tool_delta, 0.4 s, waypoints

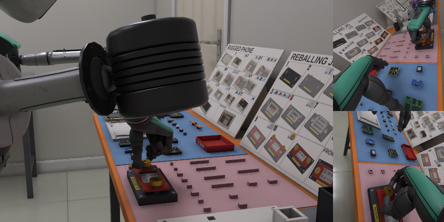R -45 304 826, 0 100 0, 43 0 91, 11, tips 17 28 106, 18 64 108, 6 43 74, -10 40 66, -21 39 59. L -66 245 1072, 7 96 -29, -79 23 57, 96, tips 15 12 123, 21 -106 124, 4 -106 125, -13 -107 122, -28 -104 102. Base. Camera 335, 0 21 98, 100 0 0

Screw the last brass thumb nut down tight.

R501499501501500561489t502520490i504481489m500500494r500500495l501500497 L500500500 B500500500
